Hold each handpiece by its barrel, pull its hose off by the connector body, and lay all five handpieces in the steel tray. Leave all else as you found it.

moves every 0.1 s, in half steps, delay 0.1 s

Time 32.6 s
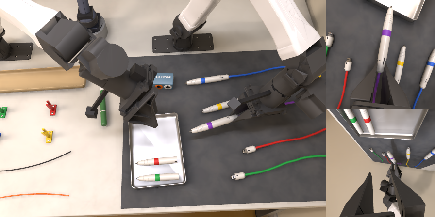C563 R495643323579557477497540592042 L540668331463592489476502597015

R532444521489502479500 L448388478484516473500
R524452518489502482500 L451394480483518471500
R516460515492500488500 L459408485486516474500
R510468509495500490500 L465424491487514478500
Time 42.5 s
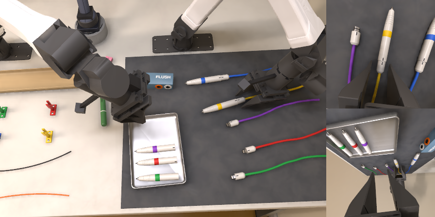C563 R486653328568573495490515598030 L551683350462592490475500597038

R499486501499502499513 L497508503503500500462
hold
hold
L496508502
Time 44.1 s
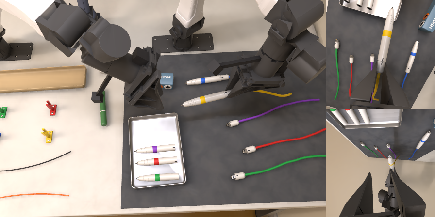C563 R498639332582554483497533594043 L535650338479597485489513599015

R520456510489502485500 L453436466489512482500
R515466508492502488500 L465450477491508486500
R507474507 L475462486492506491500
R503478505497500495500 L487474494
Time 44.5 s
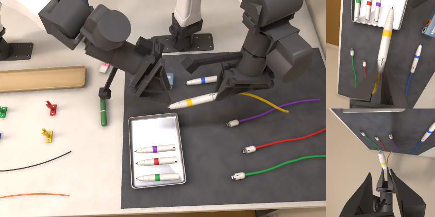C563 R502634333586547480501538592043 L527641332489597480498519598015

hold
R500480503
hold
hold
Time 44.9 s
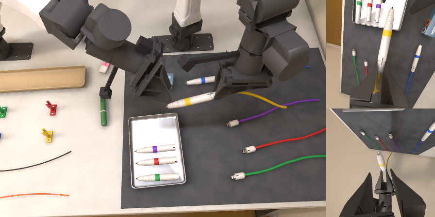C563 R502634333586547480501539592043 L526640332489597480499520598015

hold
hold
R511492499
R524504497
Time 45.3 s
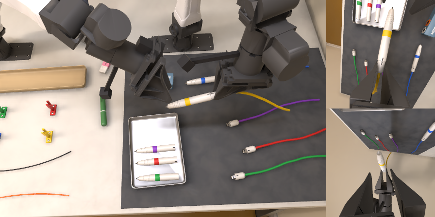C563 R502634333586547480501539592043 L526640332489597480499520598015

R546518493498502496500
R560532489500502497500
R556540491501502499500
R542540495503502500500
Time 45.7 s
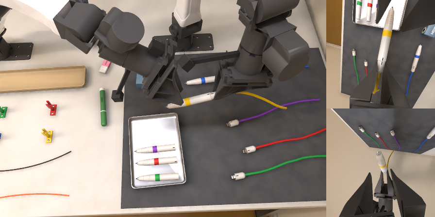C563 R511637331587544479503539592043 L526640332490597480499520598015

R530532500
R524524503
R513518503
hold
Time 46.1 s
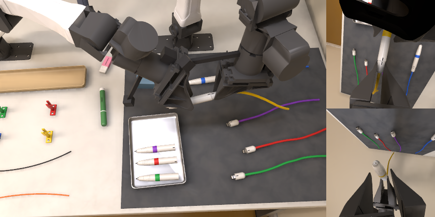C563 R515640331587544479503539592043 L526640332490597480499520598015

R503512500
hold
R503512500503502503460
R503512500503502503460
R503510500501500501460
hold
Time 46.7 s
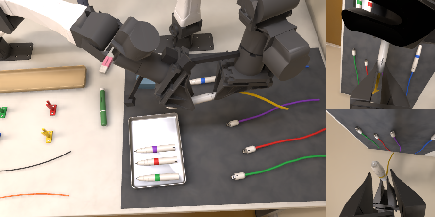C563 R515640331587544479503538592043 L526640331490597480499520598015

R503512503500500503460
hold
R500514497500502503500 L497490500
R490528491503504508500 L508490497497498495500
R474550485505508518500 L522488493495496488500
R455572481509512529500 L540488488492492479500
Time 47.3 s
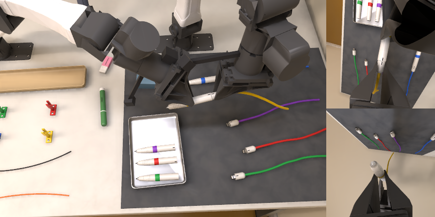C563 R515641330587545478503538592017 L527640331491597480499520598015

R430596473512518540500 L557488481490490472500
R407620466517522550500 L575484479487486464500
R386640460519528560500 L593480476485482457500
R370654457521530567500 L607476472484480451500
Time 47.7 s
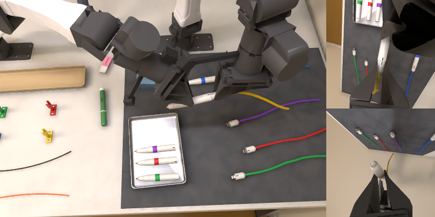C563 R514641330586547478503538593017 L527640331492598480499520598015

R357664453521532572500 L619472472483478447500
R357662456523532571500 L610470472482480452500
R401612476516522549500 L563478484488488471500
R449556500509510526500 L532488488493494483500
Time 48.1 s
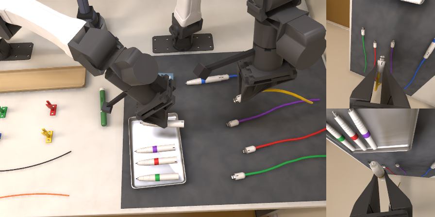C563 R494663323562574473507529595017 L543637328517595474495527596015

R478518507502504513500 L522490493
L514490496495496493500
L510492498
R501500501500500500500
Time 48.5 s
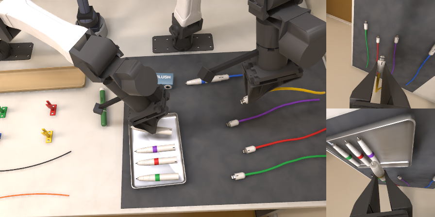C563 R492666324557577473507528596017 L545637327521594473494528596015

hold
hold
hold
hold
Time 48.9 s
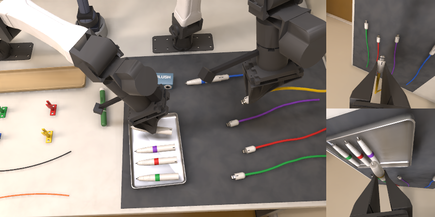C563 R492666324557577473507528596017 L545637327521594473494529596015

R500504500503498500500 L509506511503498503500
R503512500507494498500 L517522526508494509500
R506518502511490497500 L528542549515490519500
R506524500515488495500 L537558570523488526500
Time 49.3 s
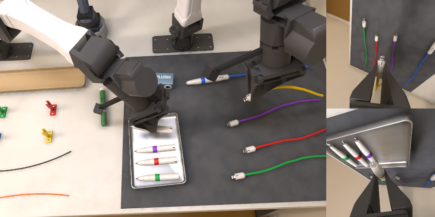C563 R492667325558578477505525597017 L547638330518595475491527596015

R501524496517486493500 L543564584526488531500
R502522494518486492500 L543564587524488530500
R503522497518486492500 L536564580520488531500
R504528498516486491500 L525568568515490535500
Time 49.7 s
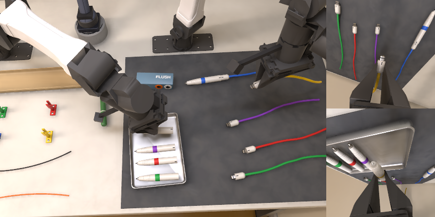C563 R492671325563577491497514599017 L556650345503600491479509597015

R504536498515486492500 L504576541507494538500
R505542497511488494500 L484584521501498538500
R503544497 L470594503494498537500
R501536496 L467598495492500533500
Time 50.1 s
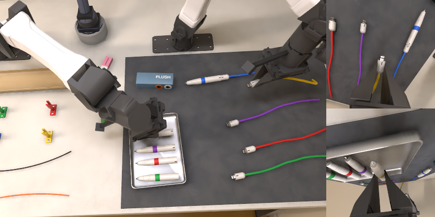C563 R492677325567574502490506599017 L557664352480598495475500597015

R500528497501498499500 L470594492493500529500
R500520497 L474582493494500522500
L481562497497500513500
R500514500 L489540501498500509500
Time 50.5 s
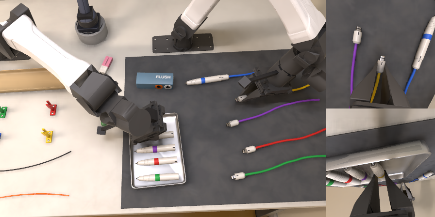C563 R493679324567574503489506599017 L552681351464593490474500597015

L494522500
L494516500
hold
hold
R497514500503500500513 L496514502502500504523
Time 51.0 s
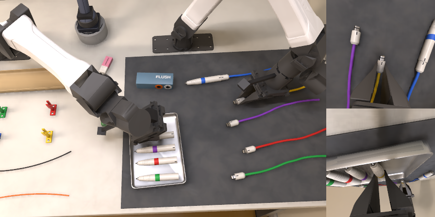C563 R493680324568574503489506599017 L551683350463592489474501597015

hold
hold
R497512503
R496500502 L501506493
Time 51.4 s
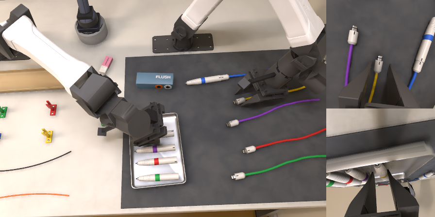C563 R493680324568573503489506599030 L551683351461592491474499597038

R494482498500500500500 L504486490497500497500
R491454498 L500460500496502496500
R486420495497500497500 L495432517495504493500
R482392503 L486430543497510495500
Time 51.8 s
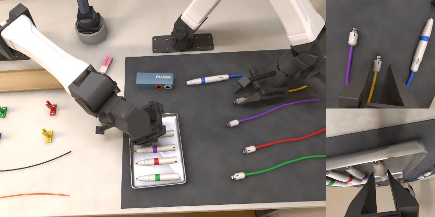C563 R491677324567574504489505599030 L550679352461592491475499597038

R476378521 L476454569497512497500
R474386538496500496500 L467486580499514501500
R477406547 L462506576500514503500
R485438551 L471508557501512501500
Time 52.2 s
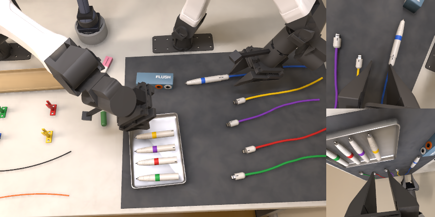C563 R487659328568573502490507599030 L545672364461592492482501598038

R488464543 L483504541
R489480528 L493502523
L495500512499502499500
hold
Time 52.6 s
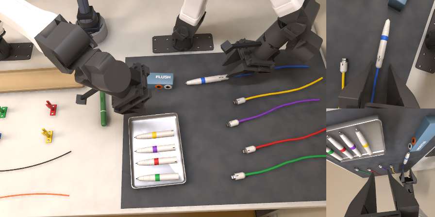C563 R485654335568573503489507599030 L542673371460592494486500599038

hold
L500500503
R497486503 L500506503
L496514502501502499500
L496526502
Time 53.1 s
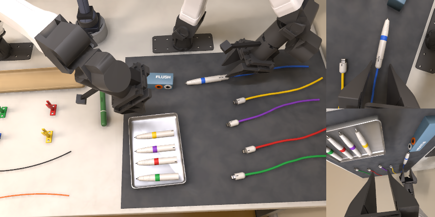C563 R486654335568574503489506599030 L542674371461592494487500599038

L496538502503502500500
L496544502503502500500
L496540502504502498500
L496532502
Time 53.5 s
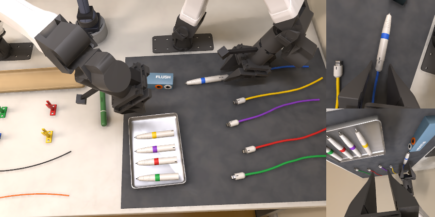C563 R486654335568573503489506599030 L541680371461592495488500599038

L496524502
L496516502
hold
hold
R497486503500502500512 L497508503503500500462
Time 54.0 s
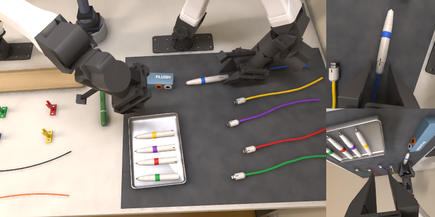C563 R486654335568573503489506599030 L541683371462593496488500599038

hold
hold
hold
R504482501496500496500 L493496505
R509478502495500493500 L492476503503500500500
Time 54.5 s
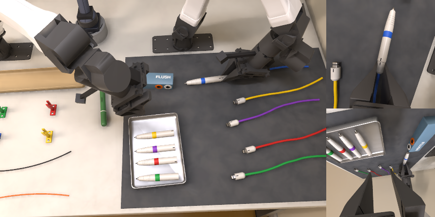C563 R485654335567574503489506599042 L542683370463593495488501599015

R517470505492500488500 L486444498500502497500
R524460506489502485500 L482408490497502495500
R530450508489502482500 L477390472495502490500
R532444509490502481500 L467394452494500489500
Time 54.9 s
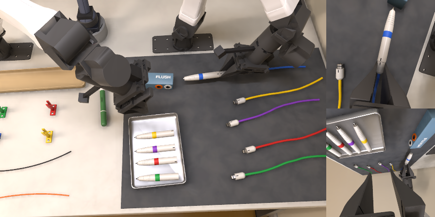C563 R488651336571570500490510599042 L539675370463593495489501599015

R530444511490502481500 L459406437492502488500
R529448510488502481500 L458418430492502485500
R527450508488502481500 L459424423490504481500
R527448508490502481500 L457428419490504481500
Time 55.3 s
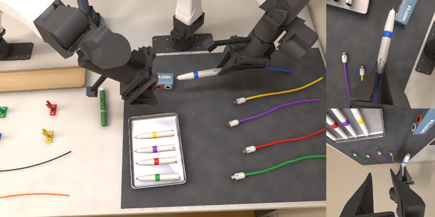C563 R494643337579562496492517598042 L533657359472596492491506599015

R527450508490502481500 L460434422492504482500
R522454509491502484500 L465444428495504485500
R516460509494502486500 L474458442497502489500
R509468508495502490500 L484472461498502493500
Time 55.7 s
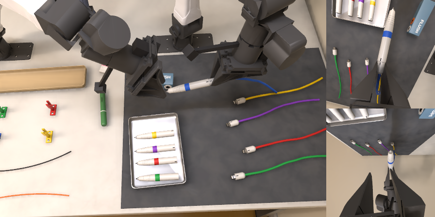C563 R499636338584553492495523597042 L526645343485598487495513599015

R505476507497500492500 L489482479
L495490490
R500482503498500496500
hold
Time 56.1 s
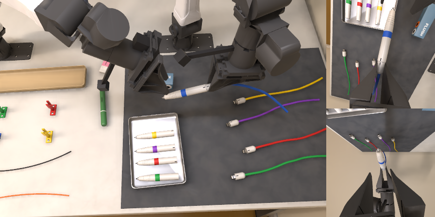C563 R501634339586550491496525597042 L524642338488598486497514599015

R500482506
hold
hold
R509496502
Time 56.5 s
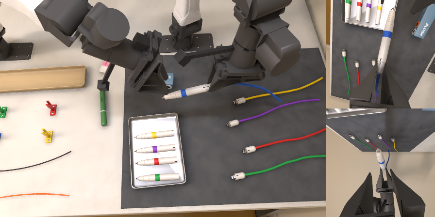C563 R501634339586550491496525597042 L524642338488598486497514599015

R520510499499502499500
R537528498500502500500
R551546494503502503500
R552550495
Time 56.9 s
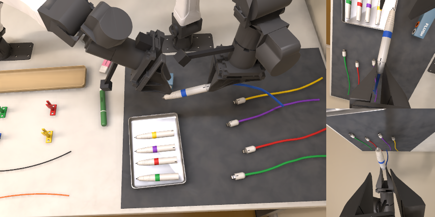C563 R503635339587549490497526597042 L524642338488598486497514599015

R544544499503502503500
R528532501503502503500
R520522502
hold
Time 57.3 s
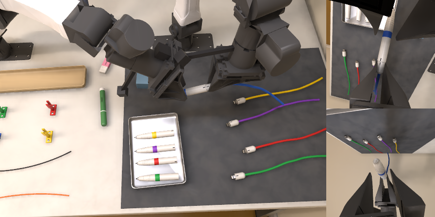C563 R512642338586550490497524597042 L524642338488598486497514599015

hold
hold
hold
hold
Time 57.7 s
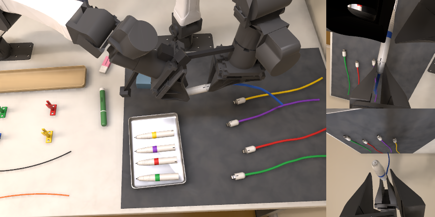C563 R513642338586549490497524597042 L524642338488598486497514599015

R503512500500502503460
R503512500500502503460
R501512501503502503474
hold
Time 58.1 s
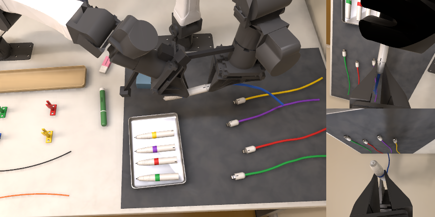C563 R513642338586550489498524597017 L524642338488598486497514599015

R496520499502502507500 L504496496500498497500
R483538493505506515500 L518496492498496490500
R465558491508508524500 L532494488496494483500
R443582489512512535500 L549494484494494476500
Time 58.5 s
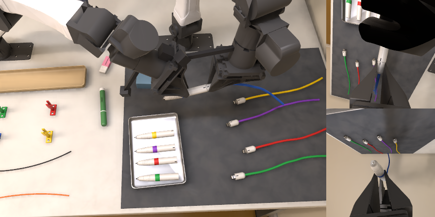C563 R512642337586550489499524597017 L524642338489598486496514599015

R423604485515516546500 L565492481491490471500
R400626480519520557500 L582490477488488462500
R381642477522524565500 L597488472486484455500
R368652474524526572500 L610486469486482450500
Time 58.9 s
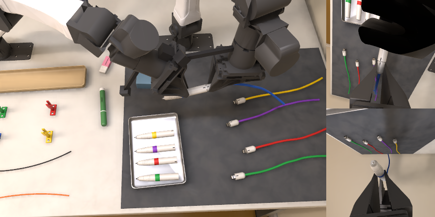C563 R511643337585552488499523597017 L525642338491599486496514599015

R358660473526526576500 L619482469486482447500
R380636476522522562500 L591480473486486461500
R424578492512512538500 L546488485493492478500
R463528505505506518500 L525494493496496486500
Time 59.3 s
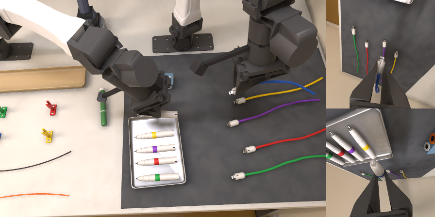C563 R491665333559580488505512599017 L541640334515597480492521597015

R486508504
R495504503500500503500
L505494497
hold
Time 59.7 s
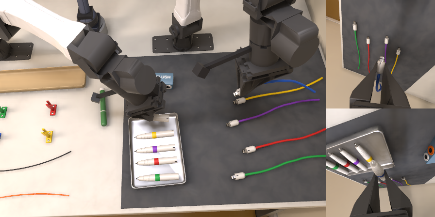C563 R490667334557582488506511599017 L542640334518596480492521597015

hold
R503492497498498496500 L507498517500500500500
R505492497500494494500 L509506538503500505500
R507496501501488490500 L516520573508498512500
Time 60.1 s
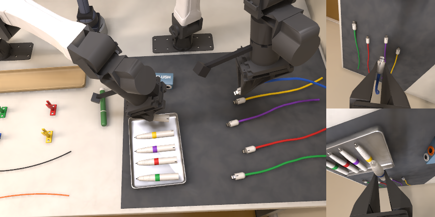C563 R490667333557581488505511599017 L543640335517597481492521597015

R508500499503486487500 L520532598514500518500
R507504495505486486500 L525538610515500519500
R508502494503486484500 L526542612515500519500
R508508494502486486500 L521552609514500523500
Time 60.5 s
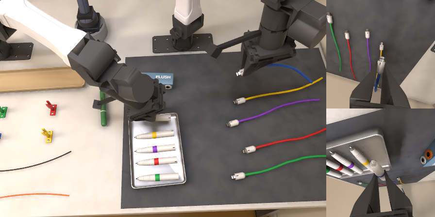C563 R491670334562578497497507600017 L548647354507599490489511599015

R507512498502486486500 L509562599513500530500
R505516497502488489500 L490572571509500535500
R503524497 L477584541504500538500
R504524496500496494500 L464596516500500540500
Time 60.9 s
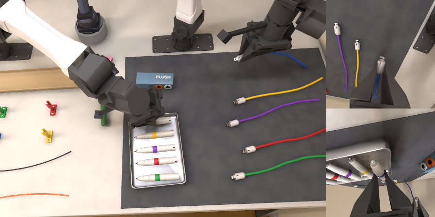C563 R491676334566575504489504599017 L549661371485599498488500599015

R503528497500498497500 L460600500495500539500
R501522499 L463594494495500530500
R501520499 L471582496497500521500
R500518500 L480560498498500514500
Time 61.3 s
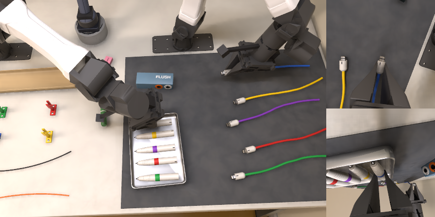C563 R491679333567574504489505599017 L543678371467594496488500599015

L487538499499500510500
L492520501
hold
hold
R499514501501498501513 L493510502499502504523
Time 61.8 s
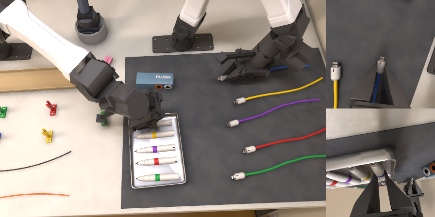C563 R492679333568574503489505599017 L542683370463593495487500599015

hold
hold
hold
R499502499503500500500 L499502492497498500500
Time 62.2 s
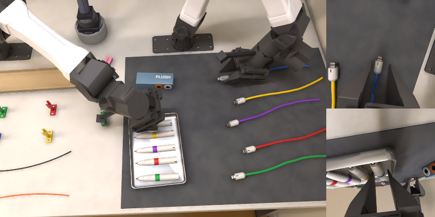C563 R492679333568574504489505599030 L541683371462593496488499599038

R497484497501500499500 L504482490
R494456498 L505448488494498498500
R488420495498500496500 L508406488491498495500
R481388491 L506390490490498494500
